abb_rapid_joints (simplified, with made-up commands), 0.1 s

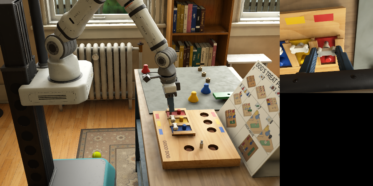R joints 27 38 107 7 30 -36, 523 -235 86, 13 1 -99, -4 100 1, 38. Torso joints 497. Base. Camera 364 -1428 751, 2 89 -45, 100 -2 0
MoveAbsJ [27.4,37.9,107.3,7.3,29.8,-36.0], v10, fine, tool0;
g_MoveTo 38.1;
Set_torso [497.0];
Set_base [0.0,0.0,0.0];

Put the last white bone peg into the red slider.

MoveAbsJ [27.4,39.1,107.3,7.6,28.6,-36.3], v60, fine, tool0;
g_MoveTo 0.0;
Set_base [0.1,0.0,0.0];
